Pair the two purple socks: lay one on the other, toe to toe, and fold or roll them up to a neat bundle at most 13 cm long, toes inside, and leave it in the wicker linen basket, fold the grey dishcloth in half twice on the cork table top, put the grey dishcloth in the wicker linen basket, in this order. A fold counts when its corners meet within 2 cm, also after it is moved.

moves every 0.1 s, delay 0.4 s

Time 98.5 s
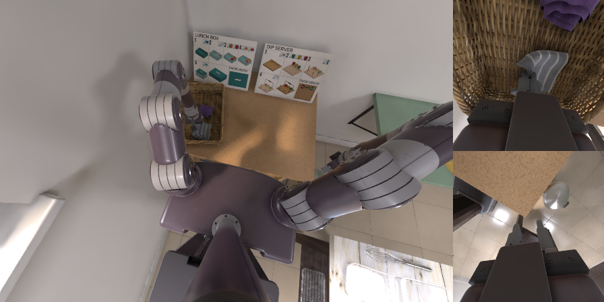C568 R622685300500600500586500551034e601563286 L448713375501600500600499495004e451591350

hold
hold
hold
hold
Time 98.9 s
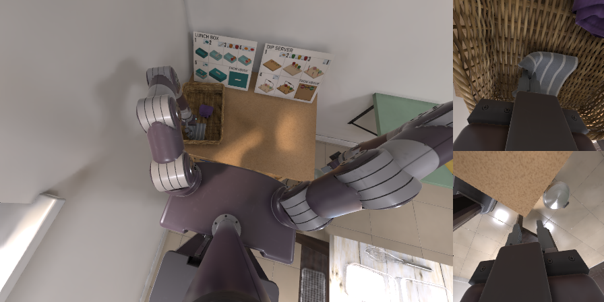C568 R622685300500600500586500551034e601563286 L440718376500600500600500495004e445596350

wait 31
L499499499500500500525
L498499500
L497499500
L495499499
L492497499
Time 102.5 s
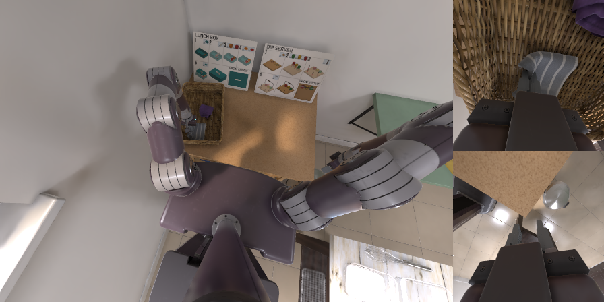C568 R622685300500600500586500551034e601563286 L440718376500600500600500495004e445596350

L492492500
L493486500
L496476500
L501467499
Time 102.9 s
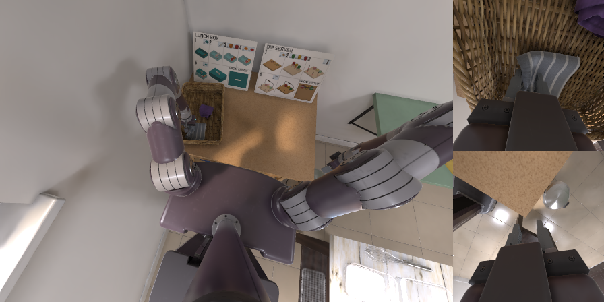C568 R622685300500600500586500551034e601563286 L439718376500600500600500495029e444596350

L507458498
L513454498
L520466494
L524481490
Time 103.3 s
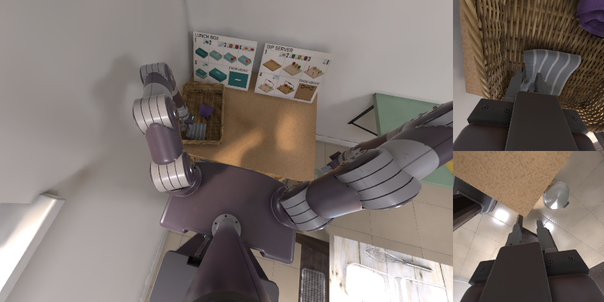C568 R622685300500600500586500551034e601563286 L436712376500600500600500495029e442590348

L522491490
L518494493
L510496495
hold
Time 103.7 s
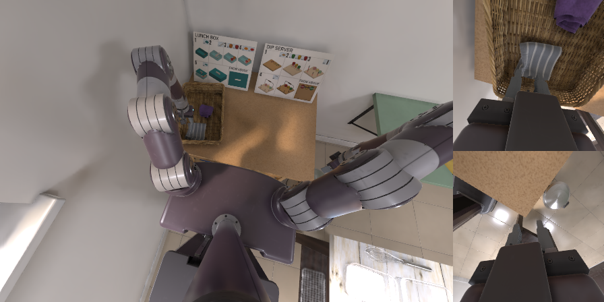C568 R622685300500600500586500551034e601563287 L442695375500600500600500495029e447575344

hold
hold
L498511496500500500540
L496524492
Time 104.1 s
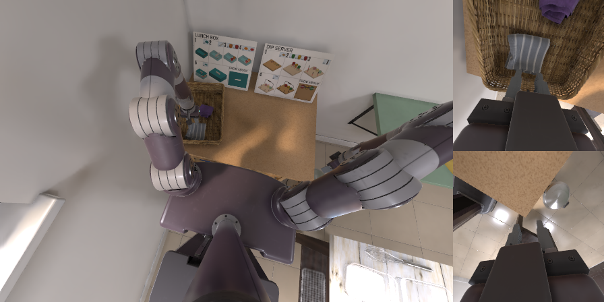C568 R622685300500600500586500551034e600563286 L449692372499600500600501495029e452571342

L494535490
L493541489
L493541492
L494538495
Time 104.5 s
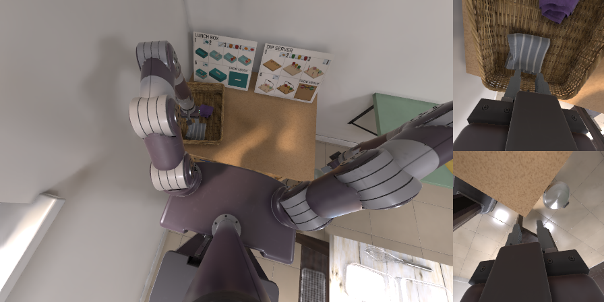C568 R622685300500600500586500551034e601563287 L449694371500600500600500495047e452573343

L495528497
L495518499
L497508499
hold
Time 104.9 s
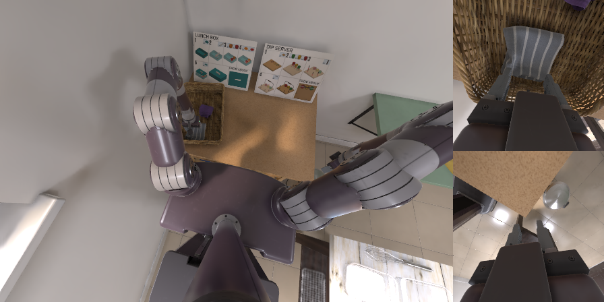C568 R622685300500600500586500551034e601563286 L446711367500600499600500495069e449587347

L499500499
hold
hold
L498500498
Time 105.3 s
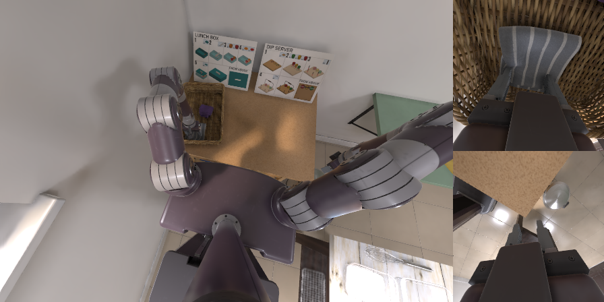C568 R622685300500600500586500551034e601563286 L445720367500600500600500495070e447595349

L496500496
L496500495
L496500495
L497500496
hold
